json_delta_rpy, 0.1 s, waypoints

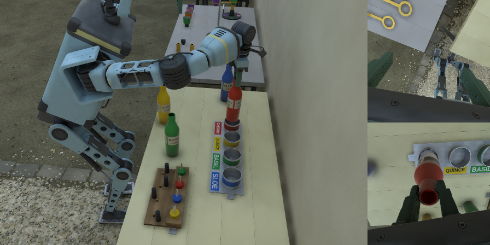R 631 -210 257, 0 -1 -100, 0 -100 1, 28. L 422 327 379, 0 0 -100, 0 -100 0, 110. Base. Camera 347 -1322 945, 5 78 -63, 100 -6 1

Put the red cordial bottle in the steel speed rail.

{"right": {"position": {"x": 0.1, "y": 0.9, "z": -9.9}, "rotation": {"roll": 0.6, "pitch": 0.0, "yaw": -0.2}, "grip": 0.20}, "left": {"position": {"x": -0.7, "y": -0.1, "z": 0.4}, "rotation": {"roll": 0.1, "pitch": 0.1, "yaw": 0.0}}, "base": {"forward": 0.1, "left": 0.2, "turn_left": 0.0}}
